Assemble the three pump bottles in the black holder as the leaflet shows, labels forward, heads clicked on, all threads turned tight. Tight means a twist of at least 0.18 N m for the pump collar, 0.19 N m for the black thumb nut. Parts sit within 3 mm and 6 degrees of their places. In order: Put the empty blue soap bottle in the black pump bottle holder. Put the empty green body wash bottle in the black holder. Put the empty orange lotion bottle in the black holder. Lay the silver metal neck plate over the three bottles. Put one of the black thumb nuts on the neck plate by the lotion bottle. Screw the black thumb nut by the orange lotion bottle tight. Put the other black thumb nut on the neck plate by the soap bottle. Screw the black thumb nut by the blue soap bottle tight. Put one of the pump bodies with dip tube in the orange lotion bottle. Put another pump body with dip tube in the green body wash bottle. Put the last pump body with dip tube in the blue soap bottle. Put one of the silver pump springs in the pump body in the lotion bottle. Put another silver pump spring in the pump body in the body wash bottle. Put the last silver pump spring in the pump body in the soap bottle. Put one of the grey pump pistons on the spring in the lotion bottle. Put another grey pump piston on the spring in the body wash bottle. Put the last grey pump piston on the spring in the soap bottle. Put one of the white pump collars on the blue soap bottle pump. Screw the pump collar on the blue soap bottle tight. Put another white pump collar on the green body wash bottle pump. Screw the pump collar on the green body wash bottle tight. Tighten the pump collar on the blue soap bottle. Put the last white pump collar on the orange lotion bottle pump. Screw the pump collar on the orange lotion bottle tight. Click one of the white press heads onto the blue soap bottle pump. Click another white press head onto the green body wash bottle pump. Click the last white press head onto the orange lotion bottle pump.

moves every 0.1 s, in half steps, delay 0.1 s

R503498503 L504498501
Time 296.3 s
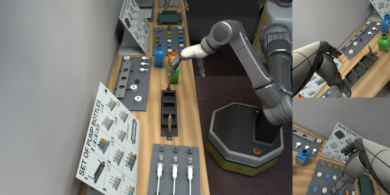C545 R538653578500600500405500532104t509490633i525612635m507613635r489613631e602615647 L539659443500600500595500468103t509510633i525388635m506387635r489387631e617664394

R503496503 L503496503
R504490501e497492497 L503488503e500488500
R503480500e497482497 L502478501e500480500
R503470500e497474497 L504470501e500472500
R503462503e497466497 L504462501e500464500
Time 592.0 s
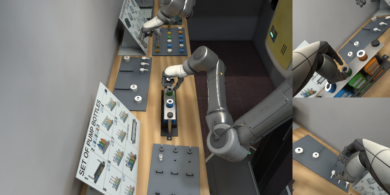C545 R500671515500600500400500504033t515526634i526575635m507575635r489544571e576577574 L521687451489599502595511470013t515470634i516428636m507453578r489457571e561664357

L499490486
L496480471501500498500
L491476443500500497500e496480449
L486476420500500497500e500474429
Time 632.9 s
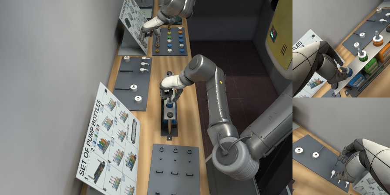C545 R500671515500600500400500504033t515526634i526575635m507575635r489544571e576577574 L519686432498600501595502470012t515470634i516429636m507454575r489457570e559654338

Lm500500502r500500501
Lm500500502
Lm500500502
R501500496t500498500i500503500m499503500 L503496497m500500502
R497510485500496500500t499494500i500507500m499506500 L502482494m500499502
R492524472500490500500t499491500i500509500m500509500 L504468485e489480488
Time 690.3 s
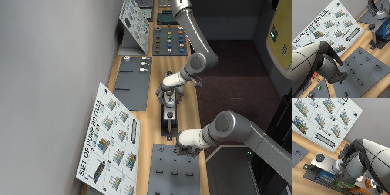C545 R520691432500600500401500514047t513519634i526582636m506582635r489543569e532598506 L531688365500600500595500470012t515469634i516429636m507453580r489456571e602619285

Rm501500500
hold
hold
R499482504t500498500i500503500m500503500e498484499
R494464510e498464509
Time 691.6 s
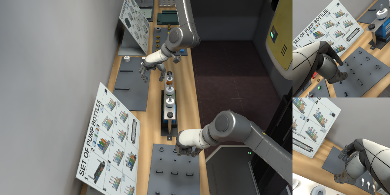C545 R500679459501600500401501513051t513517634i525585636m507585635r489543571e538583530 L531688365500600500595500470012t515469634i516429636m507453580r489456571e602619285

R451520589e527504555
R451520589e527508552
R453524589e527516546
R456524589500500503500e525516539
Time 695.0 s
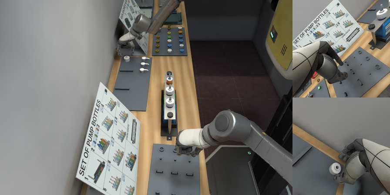C545 R462716561500600500400500510051t513517634i525585636m507585635r489543571e556610555 L531688366500600500595500470012t515469634i516429636m507453580r489456571e602619285

R503532500
R501528498
R503516500
hold
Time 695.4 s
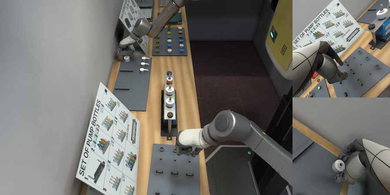C545 R462723561500600500400500509051t513517634i525585636m507585635r489543571e556618552 L531688366500600500595500470012t515469634i516429636m507453580r489456571e602619285

hold
hold
hold
Rt501504500i500496500m500497500
Rt501507500i500493500m500493500
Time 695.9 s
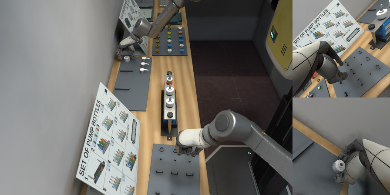C545 R462723562500600500400500509051t513517634i525585636m507585635r489543571e556618552 L531688366500600500595500470012t515469634i516429636m507453580r489456571e602619285

Rt502510500i500490500m500490500
Rt501509500i500495500m500490500
Rt500503500i500494500m500495500
Rt500498500i500498500m500499500
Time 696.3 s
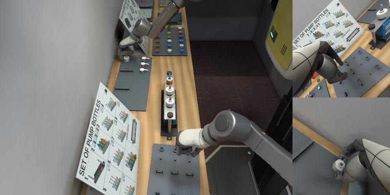C545 R462723561500600500400500509033t515526634i525576636m507575635r489543571e556618552 L531688366500600500595500470012t515469634i516429636m507453580r489456571e602619285

Rt500503499i500497499m500499499
Rt501509498i500497499m500497499r500500497
R504490498t500506499i500499499m500498499
R505472497t500505499i500498499r500500497
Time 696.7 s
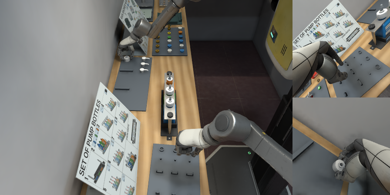C545 R462723562500600500400500509032t515526634i526574635m507574635r489543570e556618552 L531688366500600500595500470012t515469634i516429636m507453580r489456571e602619285

R518456481t500505499i499496499m500498499r500500497
R535444456t500507499m500497499r500500497
R548442434t500508498r500500497
R553446422498498499500t500509498i499495499m500496499r500501497e521440531
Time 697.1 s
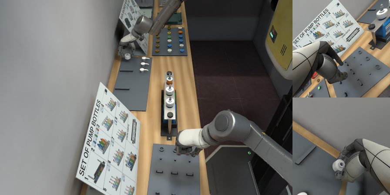C545 R466713555500600501400499509031t515527634i526575635m507574635r489543566e561605562 L531688366500600500595500470012t515469634i516429636m507453580r489456571e602619285

R556452419t500510498r500501497e516444521
R556456419498498499500t500510498i499494499m500495499r500501497e514456517
R557460417498498499500t500511498i499493499r500501498e511462512
R557460417t500511498m499494499r500501498e503466505
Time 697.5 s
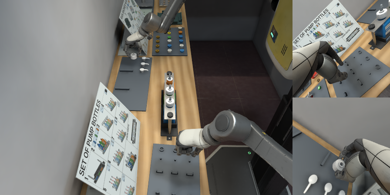C545 R478702538499600501400499508030t515528634i525575635m507573635r489545562e566596567 L531688366500600500595500470012t515469634i516429636m507453580r489456571e602619285

R559462419t500511498r500501499e499470502
R559462419500498497500t500511497m500495498r499502499e496472499
R557462417t500512497e493474496
R557462417498498499500t500512497e491480492
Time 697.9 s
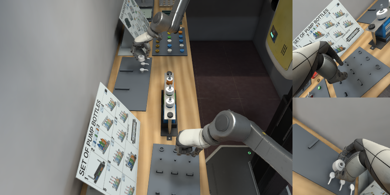C545 R488695522499600500400499507030t515527634i525574635m506573635r489546561e567591568 L531688366500600500595500470012t515469634i516429636m507453580r489456571e602619285

R557464417t500512498e486484488
R557462417500498497500t500511498e482486484
R557462417t500512498e476486479
R560462417500498497500t500512497e472488474
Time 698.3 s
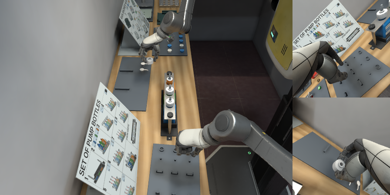C545 R501685502499600500400499506030t515527634i525574635m507573635r488547560e563587565 L531689366500600500595500470012t515469634i516429636m507453580r489456571e602619285

R558462416t500512497e466488469
R557464417501498498500t500512497e462492465
R557466417t500511497e457496458
R559474419t500511497e454504453
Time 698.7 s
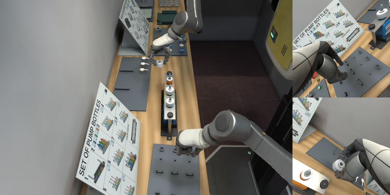C545 R512678486499600500400499505030t515528634i525574635m507573635r488547560e558585560 L531688365500600500595500470012t515469634i516429636m507453580r489456571e602619285

R548490431500498500500t500511497e456512450
R532512456t500512498
R517520480500474497500t500512498
R505510494500434497500t500510498i500495499m500496499
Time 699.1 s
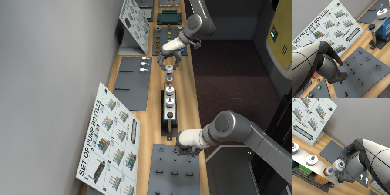C545 R522676472499600500400499504030t515527634i525574635m507573635r488547560e550588551 L531688365500600500595500470012t515469634i516429636m507453580r489456571e602619285

R503500503498404499500t499508498m500497499e547458553
R503498505497394500500t500510498m500496499
R502496504497394500500t500511498i499494499e526444519
R499496502497394500500t500512497m499495499
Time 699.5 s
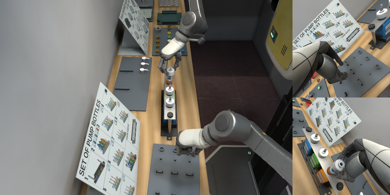C545 R522678470500600501422500437030t515527634i526574635m507573635r488547560e558578559 L531688366500600500595500470012t515469634i516429636m507453580r489456571e602619285

R498496499498394499500t500513497i499492498m499494498
R500496500498394499500t500513497
R499496502498394499500t500512497e449448415
R502496501500394497500t500513497e449478420
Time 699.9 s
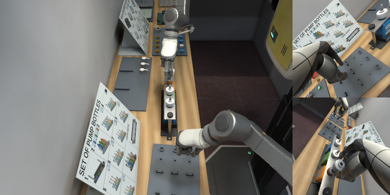C545 R522678470498600500491500400029t515528634i526574635m506573635r488547560e551566547 L531688365500600500595500470012t515469634i516429636m507453580r489456571e602619285

R503496503500394497500t500513497e453514434
R502498504501394498500t500513497e459542449
R503500505503392497500t500513497e459560449
R503500505504394498500t500513497
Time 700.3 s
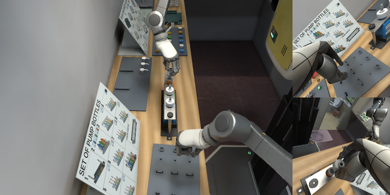C545 R522678469498600499565500424029t515528634i526574635m506572635r488547560e542572536 L531688365500600500595500470012t515469634i516429636m507453580r489456571e602619285

R502498504504394498500t500513497
R502496501504394498500t500513497
R503496500503394500500t500513497
R503498503503394500500t500513497
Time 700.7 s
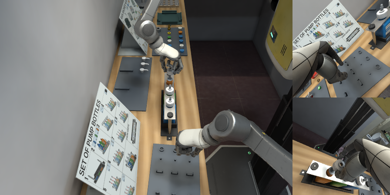C545 R522678470499600499600501494029t515528634i526574635m506572635r488547560e535573518 L531688365500600500595500470012t515469634i516429636m507453580r489456571e602619285

R503498505503394500500t499513497e483484412
R502496504503394500500t499513497
R502496504503394500500t499513497
R502498504503394500500t499513497
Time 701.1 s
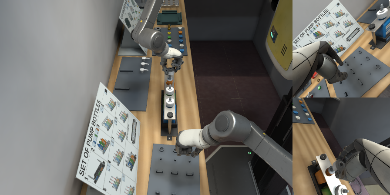C545 R523678470500600499581501559029t515528634i526574635m506572635r488547560e533570506 L531688365500600500595500470012t515469634i516429636m507453580r489456571e602619285

R502498504503394500500t499513497e505460441
R502496504502394501500t499513497
R502494504502418501500t499513497
R502496504502460501500t499513497m501494499
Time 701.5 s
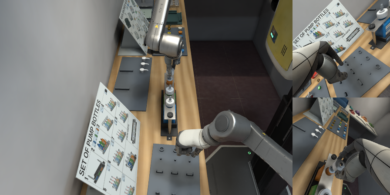C545 R523678470500600499514501599029t515528634i526574635m506572635r488547560e534562495 L531688365500600500595500470012t515469634i516429636m507453580r489456571e602619285

R502498504t499513497
Rt499511498i499493499m500495499
R502498504502500501500t499509498i499494499m500496499
R503498503t499509498
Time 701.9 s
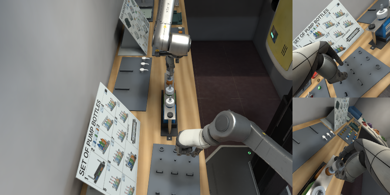C545 R523678470500600500496500600030t515527634i526574636m507572636r488547560e535560493 L531688365500600500595500470012t515469634i516429636m507453580r489456571e602619285

Rt499509498i499495499
Rt499509498
Rt499509498
R500498506t499509498
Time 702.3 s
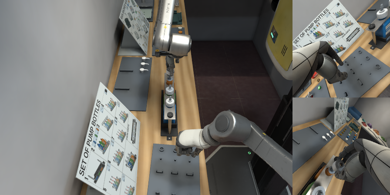C545 R523678470500600500496500600030t515527634i526574636m507573636r488547560e535559493 L531688365500600500595500470012t515469634i516429636m507453580r489456571e602619285

Rt499509498
Rt499509498r500499500
Rt499509498
Rt499509498
R503500503t499509498
R503510500t499509498
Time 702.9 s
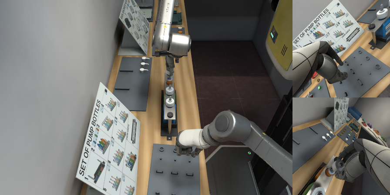C545 R523678471500600500496500600030t515527634i526574636m507573636r488546560e535559493 L531688365500600500595500470012t515469634i516429636m507453580r489456571e602619285

R501520498t499509498
R500526500t499509498
R502528501t499509498
R504530501t499509498
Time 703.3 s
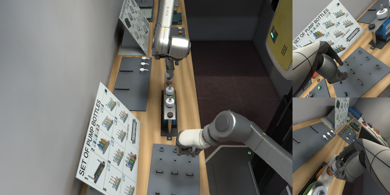C545 R522682470500600500496500600030t515527634i526574636m507573636r488546560e533564492 L531688365500600500595500470012t515469634i516429636m507453580r489456571e602619285

R504530501500500500500t499509498e492536504
R503528503t499509498e491540514
R502524504t499509498e492538512
R503514503t499509498e496520505
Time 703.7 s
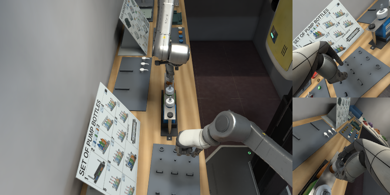C545 R523688470500600500496500600030t515527634i526574636m507573636r488546560e532570493 L531688365500600500595500470012t515469634i516429636m507453580r489456571e602619285

Rt499509498
Rt500511497m500496498
Rt500513497i499494499m499495498
R502500501500506500500t500515496i499493498m499494497
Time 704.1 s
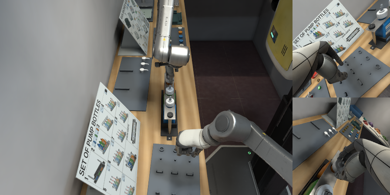C545 R523690470500600500496500600030t515527634i526574636m507572635r488546560e532572493 L531688365500600500595500470012t515469634i516429636m507453580r489456571e602619285

R502500501500542500500t500516496i499492498m499493498
R502500501500582500500t500516496i499491498
R502500501498600499500t500516496m500493498
R502500501497602500500t500516496r500501500
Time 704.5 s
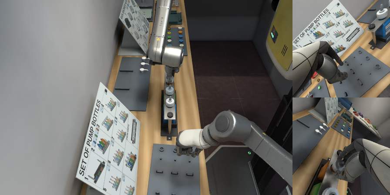C545 R522690470500600501536499593029t515527634i526573636m506572635r488546560e531579499 L531688365500600500595500470012t515469634i516429636m507453580r489456571e602619285

R502500501499604502500t500516496
R502500501500604500500t500516496e506534558
R502500501498602499500t500516496
R502500501497602500500t500516496
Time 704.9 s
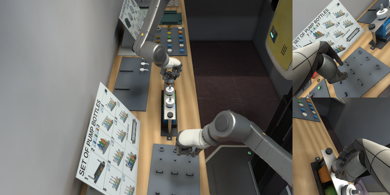C545 R522690470500600501591499541029t515527634i526573636m507572635r488547560e532586512 L531688365500600500595500470012t515469634i516429636m507453580r489456571e602619285

R500500503499604502500t500516496
R500500503497604500500t500516496e525512584
R500500503497602500500t500516496
R502500504499602502500t500516496
